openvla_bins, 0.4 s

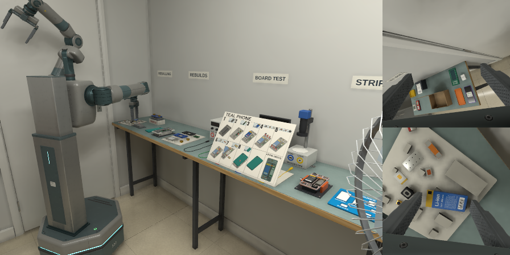R -544 -88 2219, 0 97 26, 17 -26 95, 92. L -1137 -602 1484, -67 71 24, 69 46 56, 128. Base. Camera 1345, 0 -97 -26

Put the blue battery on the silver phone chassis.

128 129 129 128 128 128 182 128 128 128 128 128 128 255 128 128 128
